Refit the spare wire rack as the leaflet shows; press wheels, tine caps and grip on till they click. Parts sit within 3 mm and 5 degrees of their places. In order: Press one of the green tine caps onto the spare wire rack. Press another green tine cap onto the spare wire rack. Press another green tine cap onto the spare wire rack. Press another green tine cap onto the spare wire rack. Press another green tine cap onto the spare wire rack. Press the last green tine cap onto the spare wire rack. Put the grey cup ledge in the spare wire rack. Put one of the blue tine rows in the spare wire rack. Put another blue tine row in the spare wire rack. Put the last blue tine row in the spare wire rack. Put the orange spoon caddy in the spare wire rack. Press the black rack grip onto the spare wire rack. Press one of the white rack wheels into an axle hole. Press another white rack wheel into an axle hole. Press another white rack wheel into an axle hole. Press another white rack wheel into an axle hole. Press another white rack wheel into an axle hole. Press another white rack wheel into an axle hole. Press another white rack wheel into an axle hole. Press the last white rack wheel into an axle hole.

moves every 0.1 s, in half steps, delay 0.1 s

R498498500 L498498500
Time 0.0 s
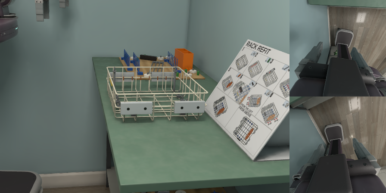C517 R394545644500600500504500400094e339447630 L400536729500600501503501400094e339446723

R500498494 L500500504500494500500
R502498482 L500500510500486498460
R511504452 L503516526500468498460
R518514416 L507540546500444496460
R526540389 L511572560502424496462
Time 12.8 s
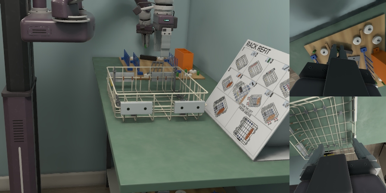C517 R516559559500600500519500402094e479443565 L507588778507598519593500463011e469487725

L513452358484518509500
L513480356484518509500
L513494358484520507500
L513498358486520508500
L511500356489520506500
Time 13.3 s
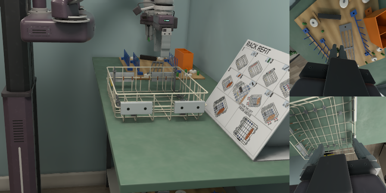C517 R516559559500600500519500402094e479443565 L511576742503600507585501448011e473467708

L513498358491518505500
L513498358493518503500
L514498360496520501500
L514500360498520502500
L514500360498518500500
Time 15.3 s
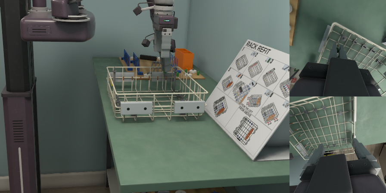C517 R517559558500600500519500402094e479443565 L528588622518598509543501410011e484473633

hold
L498500500
hold
hold
hold
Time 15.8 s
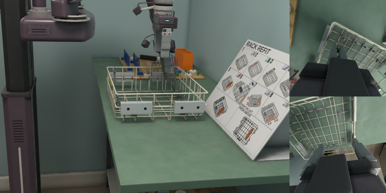C517 R516559558500600500519500402094e479443565 L528589621519598509542501409011e484473632

hold
L497498504
L497500506
hold
L497498504
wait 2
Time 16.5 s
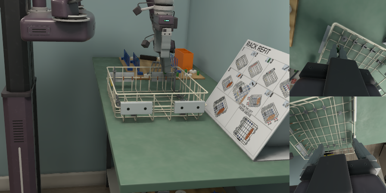C517 R516559558500600500519500402094e479443565 L528589622519598509542500409011e484473633

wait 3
L502506500
L507512497500500498500
L506514499
L502514500
L498518502
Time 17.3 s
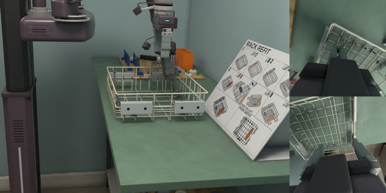C517 R516559558500600500519500402094e479443565 L529591621519598510543501409011e485475632

L498520502
L498518502
L498516502
L498512502
L498510502
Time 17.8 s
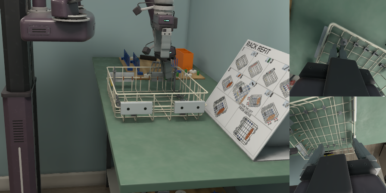C517 R516559558500600500519500402094e479443565 L529595621519598509542500409011e486479632

L498502502
L498496502
L496494501
hold
hold
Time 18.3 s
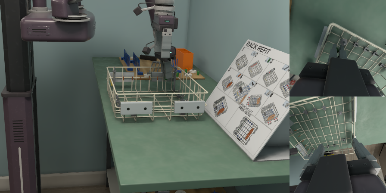C517 R517560558499600500519500402094e479443565 L529595621519598509542500409011e486479632

hold
hold
hold
hold
L498494502500500500511
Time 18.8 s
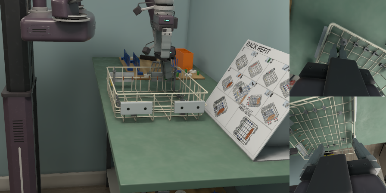C517 R517559558500600500519500402094e479443565 L529595621519598509542500409011e486479632

hold
hold
hold
hold
L498498502
